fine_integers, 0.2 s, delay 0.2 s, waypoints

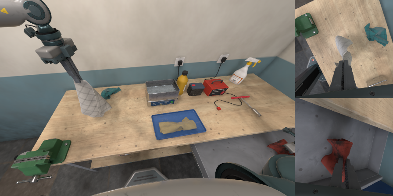R 176 -984 870, 0 -58 -82, 0 -82 58, 8. L 565 269 1282, 0 1 -100, 97 -25 0, 3. Base. Head -8 48. Camera 132 -14 1581, 66 -9 -75, -14 -99 0
17624,-98431,87013,25281,-8,-23,832,56461,26878,128163,-24815,-19171,-33,255,0,0,0,-1401,8391

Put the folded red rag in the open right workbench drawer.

17646,-94583,85047,24830,15,-32,486,56419,26927,128185,-24921,-19068,-20,0,-1,-60,-4,-1367,8385
